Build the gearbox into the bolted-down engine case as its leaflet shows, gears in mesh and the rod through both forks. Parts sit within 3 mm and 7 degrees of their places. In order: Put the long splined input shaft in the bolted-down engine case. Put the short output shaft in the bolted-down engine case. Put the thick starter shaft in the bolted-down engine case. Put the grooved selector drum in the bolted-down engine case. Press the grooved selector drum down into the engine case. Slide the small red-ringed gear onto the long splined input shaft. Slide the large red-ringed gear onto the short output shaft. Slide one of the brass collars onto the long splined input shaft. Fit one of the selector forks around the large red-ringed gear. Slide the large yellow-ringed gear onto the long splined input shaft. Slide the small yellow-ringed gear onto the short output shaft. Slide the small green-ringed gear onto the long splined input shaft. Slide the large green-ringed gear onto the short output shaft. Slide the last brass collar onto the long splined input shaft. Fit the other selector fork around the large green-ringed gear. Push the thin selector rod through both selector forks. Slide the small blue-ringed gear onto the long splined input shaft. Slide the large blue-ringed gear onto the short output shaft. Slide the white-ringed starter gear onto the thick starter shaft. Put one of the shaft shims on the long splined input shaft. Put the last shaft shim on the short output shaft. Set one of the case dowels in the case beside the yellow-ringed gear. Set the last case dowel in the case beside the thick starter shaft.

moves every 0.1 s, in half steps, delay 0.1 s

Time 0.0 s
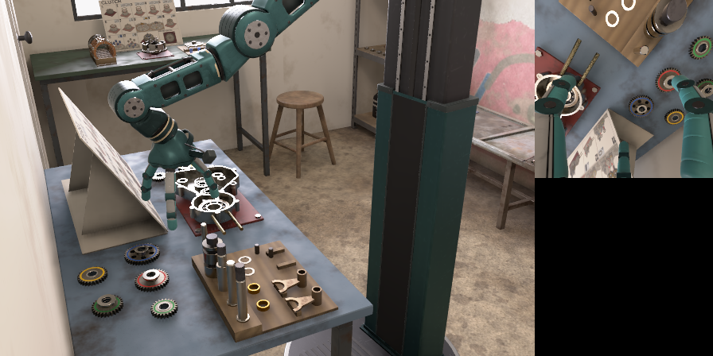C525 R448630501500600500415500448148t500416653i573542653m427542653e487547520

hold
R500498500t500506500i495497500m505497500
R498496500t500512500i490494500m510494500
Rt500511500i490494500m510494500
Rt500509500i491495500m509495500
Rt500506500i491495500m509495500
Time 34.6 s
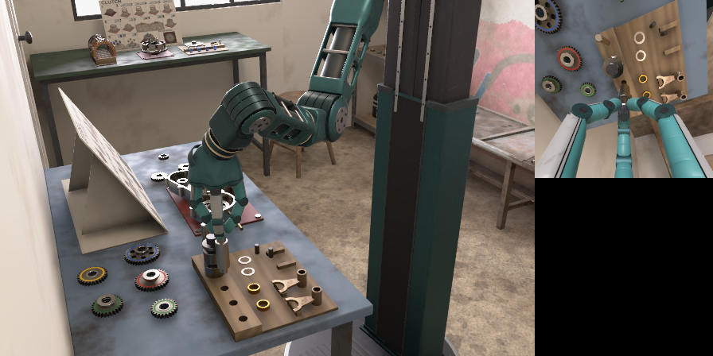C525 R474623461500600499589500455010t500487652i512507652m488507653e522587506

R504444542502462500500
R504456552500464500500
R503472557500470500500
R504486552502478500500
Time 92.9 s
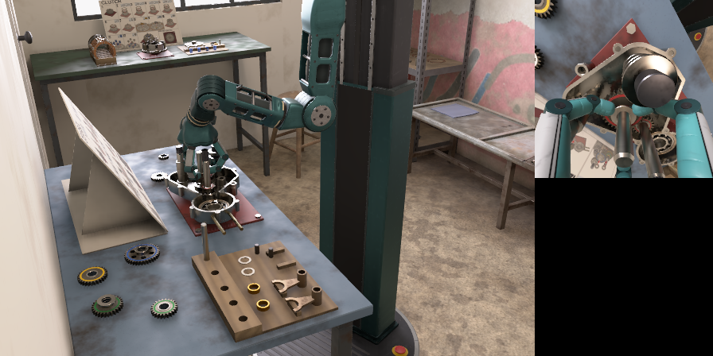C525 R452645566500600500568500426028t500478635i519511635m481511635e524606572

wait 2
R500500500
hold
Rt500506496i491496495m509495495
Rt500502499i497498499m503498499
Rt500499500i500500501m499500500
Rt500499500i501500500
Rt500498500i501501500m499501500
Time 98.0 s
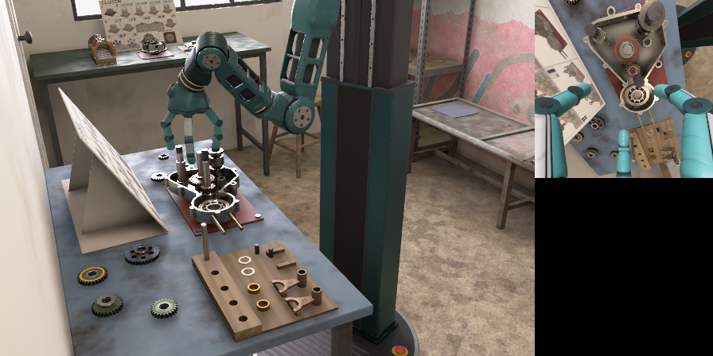C525 R452618542500600501590500456096t500439653i548528653m455526653e510604563

R536514389498482498500t500508500i490494500m510494500
R541514393498480500500t500508500i490494500m510494500
R545516394498482500500t500509500i489494500m511494500
R549516395498486500500t500511500i489494500m511494500
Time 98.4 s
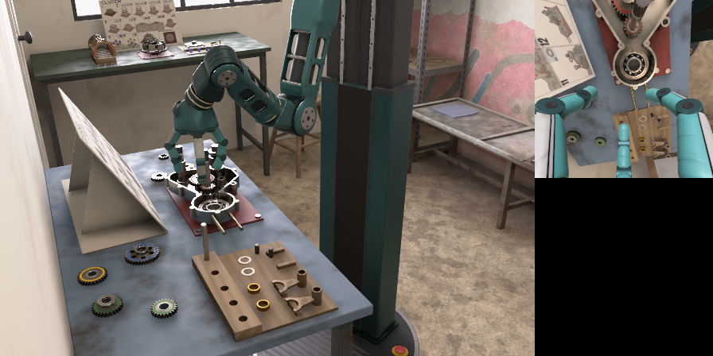C525 R460622519500600501595500468071t500449653i537521653m467519653e511602555

R551514395498488498500t500512500i489493500m511494500
R553516394498488498500t500513500i488493500m505497500
R552518397498492498500t500513500i494497500m505497500
R552520397t500513500i495497500
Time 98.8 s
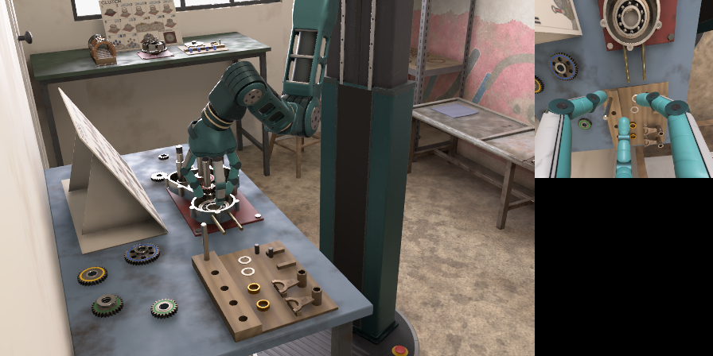C525 R469624500500600501597500476045t500463653i525515653m477513653e513600545

R550524399498504500500t500503499i495497498m505497499
R550532401500512500500t500507497i488493495m511493495
R546542408500522500500t500502500i499499500m501500500
R542548419498528500500t500507499i495497498m505497498
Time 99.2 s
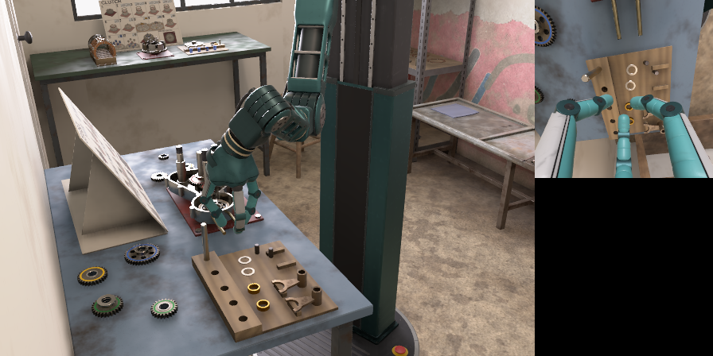C525 R481631476500600501596500472023t500475651i515509650m485509650e515595533

R531552439498530500500t500511496i490494495m510494495
R520554457498530498500t500500501i504503501m496503501
R512548475498520498500
R506540487498510500500
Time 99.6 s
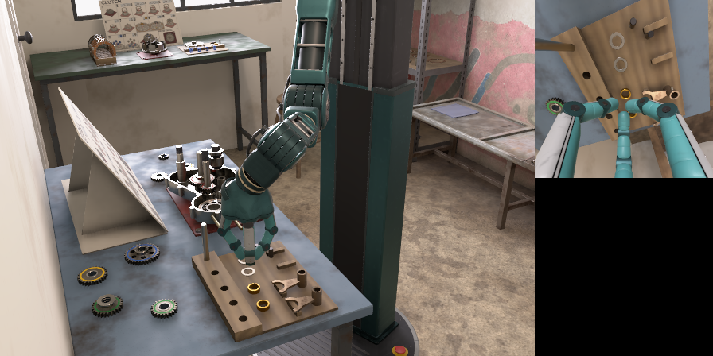C525 R487642464500600501588500453017t500480651i513508650m487508650e516587521

R501526496
R502514500m498501501
R500506500
R500502500
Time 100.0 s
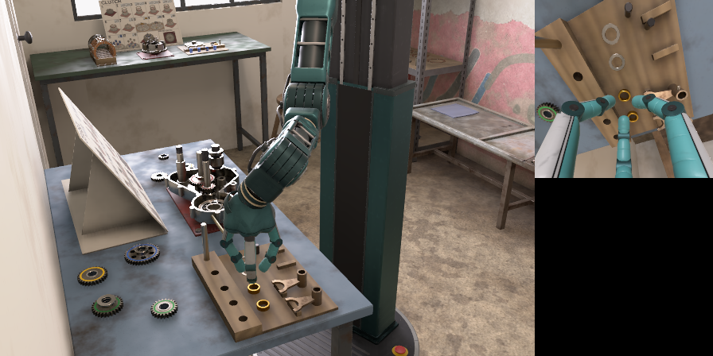C525 R487647463500600500587500451030t500477653i520511652m480512652e516586519

hold
hold
R500512502
R500526502
R500536502
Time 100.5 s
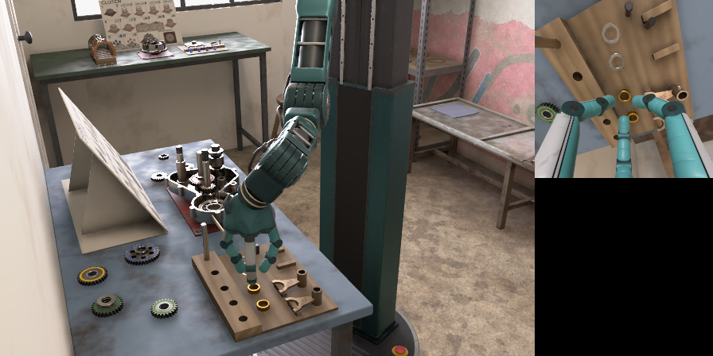C525 R487647463500600500587500451030t500477653i520511652m480512652e516586519

R500536500
R500530500
R500520500
R500510500
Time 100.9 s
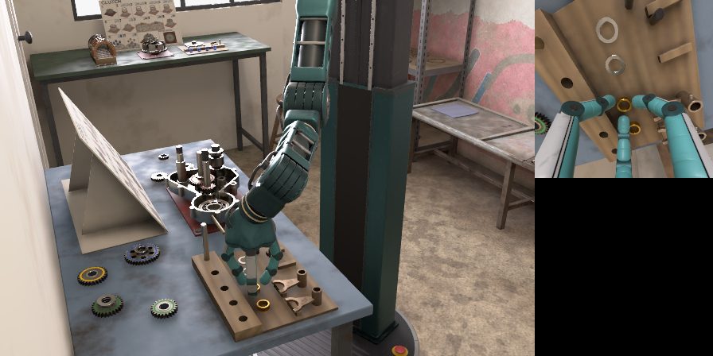C525 R487654464500600500587500451030t500477653i520511652m480512652e516585518

hold
hold
Rt500503500i498499501m502499500
Rt500505500i497498500m504498500
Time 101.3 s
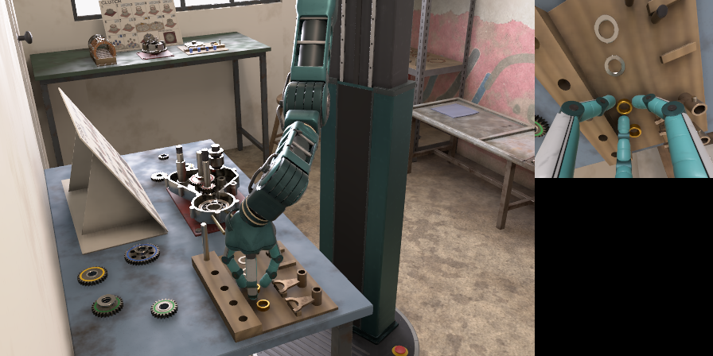C525 R487656464500600500587500451030t500477653i520511652m480512652e516585518

Rt500505500i496498500
Rt500505500i495497500m504497500
Rt500505500m504498500
Rt500501500i499500500m501500500
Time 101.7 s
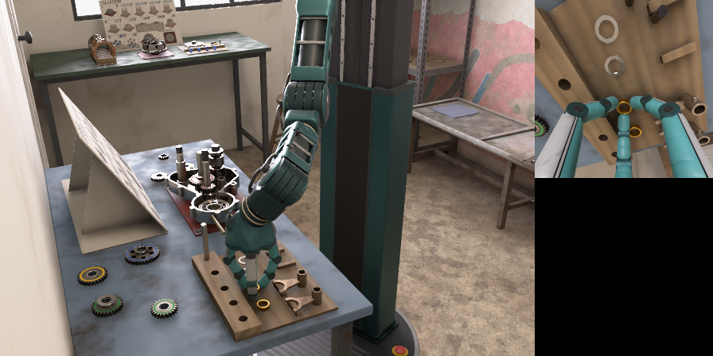C525 R487656464500600500587500451021t500482653i516510653m484509653e516585518

Rt500504498i495497497m505497497
Rt500507496i491495495m509495495
R500500500t500509495i488493494m511494494
R500486500
R499466504500498498500
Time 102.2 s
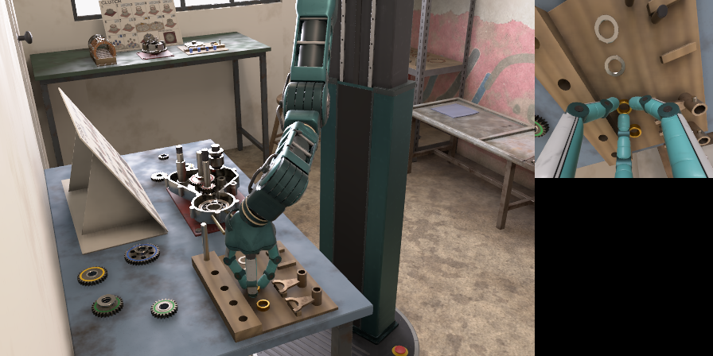C525 R487656464500600500587500451018t500483652i515509652m485509652e516585518

R494438520500496500500i490494495
R487422539500490500500
R479424561500480500500
R474436578502472500500
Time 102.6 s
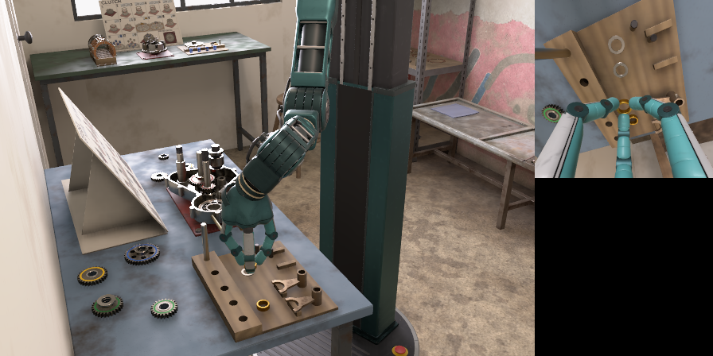C525 R486643469500600499590500456018t500483652i515509652m485509652e516589524

R469448593502472500500
R466454600502476500500
R465462604502482500500
R465468606502488500500
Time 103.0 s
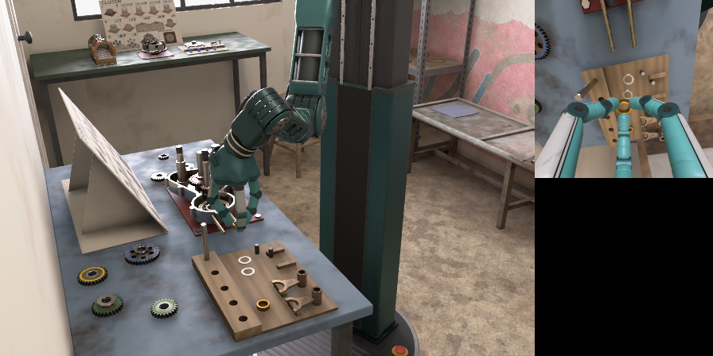C525 R479632488500600500596500473018t500483652i515509652m485509652e516598539

R464472609502494500500
R463472607
R465472606502498500500
R465472606
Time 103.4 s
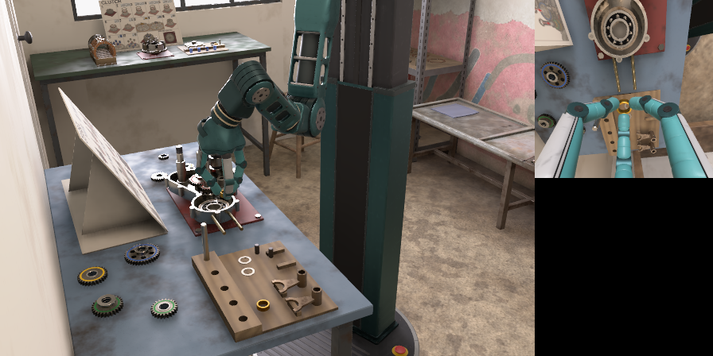C525 R472626510501600500597499477018t500483652i515509652m485509652e516603552

R465472606
R465472604502504502500
R465472604
R465474604
